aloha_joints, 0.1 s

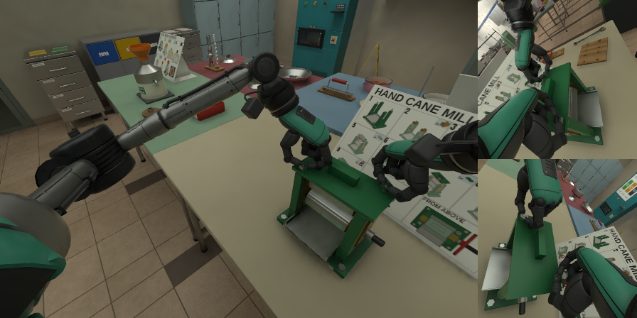R joints 82 50 -68 117 65 -72 34, 494 -84 994, -1 0 -100, 85 52 -1, 4, tips 18 34 106, 18 61 108, 7 45 63, -10 41 57, -22 41 52. L joints 76 40 -58 95 98 -79 -38, 498 75 994, 0 0 -100, -5 100 0, 3, tips 19 -34 106, 18 -62 108, 6 -44 64, -10 -41 57, -21 -41 52. Torso joints 245. Base. Head 26 33. Camera 134 40 1308, 68 36 -64, 43 -90 -5
[1.333, 0.704, -1.019, 1.652, 1.709, -1.383, -0.669, 0.04, 0.019, -0.034, 0.106, 0.018, -0.062, 0.108, 0.006, -0.044, 0.064, -0.010, -0.041, 0.057, -0.021, -0.041, 0.052, 1.424, 0.875, -1.193, 2.042, 1.142, -1.258, 0.595, 0.04, 0.018, 0.034, 0.106, 0.018, 0.061, 0.108, 0.007, 0.045, 0.063, -0.010, 0.041, 0.057, -0.022, 0.041, 0.052, 0.245, 0.000, 0.000, 0.000, 0.449, 0.578]

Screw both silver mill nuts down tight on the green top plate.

[1.394, 0.554, -1.046, 1.412, 1.852, -1.625, -1.137, 0.00, 0.021, -0.059, 0.089, 0.024, -0.034, 0.087, 0.006, -0.045, 0.063, -0.010, -0.042, 0.057, -0.021, -0.041, 0.052, 1.475, 0.791, -1.254, 2.080, 0.940, -1.509, 1.113, 0.00, 0.021, 0.060, 0.088, 0.024, 0.035, 0.088, 0.007, 0.045, 0.063, -0.011, 0.041, 0.057, -0.022, 0.042, 0.051, 0.244, 0.000, 0.000, 0.000, 0.449, 0.578]
